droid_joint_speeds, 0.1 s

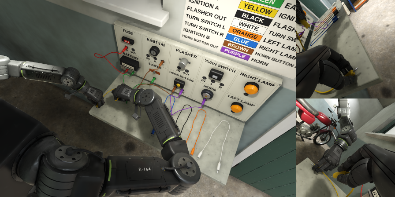R joints 45 53 -66 107 122 -41 -78, 430 -64 136, 9 49 -87, -8 87 49, 4, tips 12 28 105, 20 43 106, 6 46 105, -9 36 47, -18 35 43. L joints 48 44 -81 108 66 -44 -19, 402 57 17, 0 0 -100, -20 98 0, 7, tips 13 -28 104, 20 -48 106, 6 -48 105, -9 -34 54, -18 -33 49. Torso joints 765. Base. Camera 85 -420 868, 47 27 -84, 48 -88 -1

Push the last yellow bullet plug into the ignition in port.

[0.52, -0.05, -0.32, 0.10, -0.55, 0.04, 0.17, 1.00, 0.000, 0.000, 0.000, 0.000, 0.000, 0.000, 0.000, 0.000, 0.000, 0.000, 0.000, 0.000, 0.000, 0.000, 0.000, 0.20, 0.17, 0.11, 0.39, 0.05, -0.22, 0.16, 1.00, 0.000, 0.000, 0.000, 0.000, 0.000, 0.000, -0.008, 0.011, -0.004, 0.000, 0.000, 0.000, 0.000, 0.000, 0.000, 0.003, 0.000, 0.000, 0.00]
